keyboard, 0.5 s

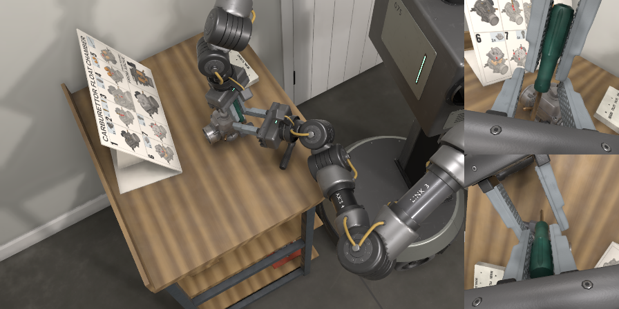R -105 995 690, 16 98 -7, -57 3 -82, 20. L -98 1020 686, -89 19 41, 42 -1 91, 40. Base. Camera 1989, -10 86 49, 99 12 0

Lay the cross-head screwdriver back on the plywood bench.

R> z18 L> x40
